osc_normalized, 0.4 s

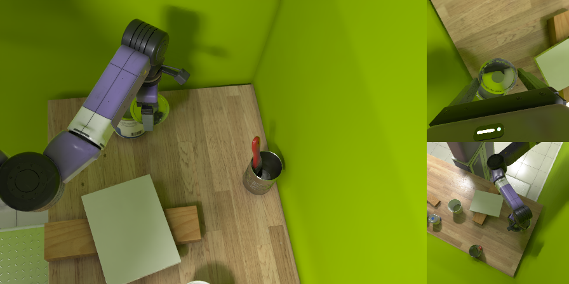R 385 -561 162, 1 -1 -100, -99 14 -1, 103. Camera -161 -523 1115, 41 -17 -90, -16 -98 12

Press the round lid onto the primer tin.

[0.243, 0.273, -0.094, 0.003, 0.015, -0.110, -0.69]
